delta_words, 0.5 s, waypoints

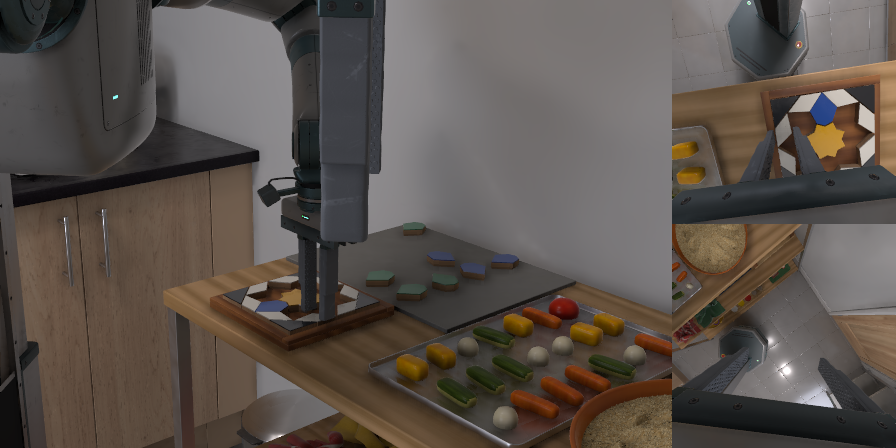R 12 156 549, 0 100 0, -10 0 -100, 128. L -24 585 1353, 0 100 1, -64 -1 77, 34. Base. Camera 1487, 0 32 95, 100 -1 0

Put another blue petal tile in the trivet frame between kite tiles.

R right 0 L right 117 up 21 away 105 tipnear 1 ccw 34 open 22 B500500500
